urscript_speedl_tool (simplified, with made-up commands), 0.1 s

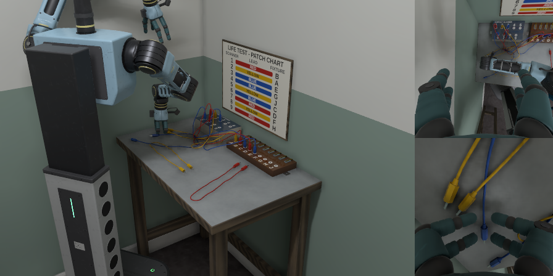R -239 843 1821, -6 100 -2, 19 -1 -98, 19, tips 19 -17 109, 19 18 109, -19 18 109, -19 -18 109. L -221 354 1786, 9 96 27, 59 17 -79, 112, tips 19 66 131, 19 -66 131, -19 -66 131, -19 66 131. Base. Camera 853, -1 43 90, 100 2 0

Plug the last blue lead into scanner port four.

right: speedl(in_tool([-0.006, -0.002, 0.023, 0.00, 0.00, 0.00]), a=5)
right: rq_move(232)
right: set_thumb([0.000, 0.012, 0.000])
right: set_index([0.000, -0.011, 0.000])
right: set_middle([0.000, -0.011, 0.000])
right: set_ring([0.000, 0.011, 0.000])
left: speedl(in_tool([0.000, 0.000, 0.000, 0.00, 0.00, 0.00]), a=5)
left: rq_move(0)
left: set_thumb([0.000, 0.000, 0.000])
left: set_index([0.000, 0.000, 0.000])
left: set_middle([0.000, 0.000, 0.000])
left: set_ring([0.000, 0.000, 0.000])
set_base([0.000, 0.000, 0.00])
